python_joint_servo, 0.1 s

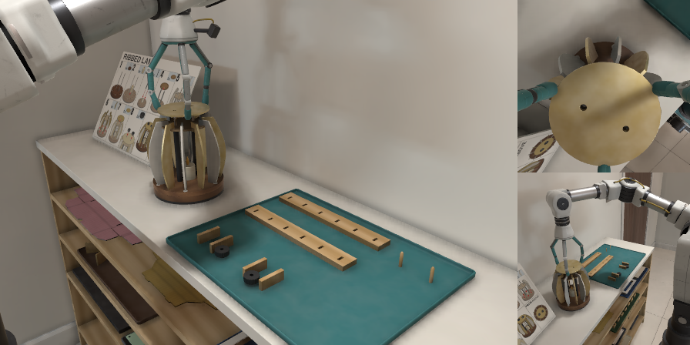R joints 112 2 -100 70 -69 88 55, 517 155 210, 0 1 -100, -98 -18 0, 113, tips 0 -61 199, 55 33 200, -55 32 200. Torso joints 340. Base. Camera 59 -778 478, 54 75 -39, 81 -58 -1
arm.servo_j([1.958, 0.037, -1.751, 1.223, -1.197, 1.531, 0.964])
arm.gripper.move(0.113)
arm.move_thumb(0.000, -0.061, 0.199)
arm.move_index(0.055, 0.033, 0.200)
arm.move_middle(-0.055, 0.032, 0.200)
torso.move(0.340)
base.move(0.000, 0.000, 0.000)

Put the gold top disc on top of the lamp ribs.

arm.servo_j([1.954, 0.039, -1.753, 1.224, -1.199, 1.526, 0.967])
arm.gripper.move(0.099)
arm.move_thumb(0.000, -0.037, 0.197)
arm.move_index(0.021, 0.012, 0.196)
arm.move_middle(-0.022, 0.013, 0.197)
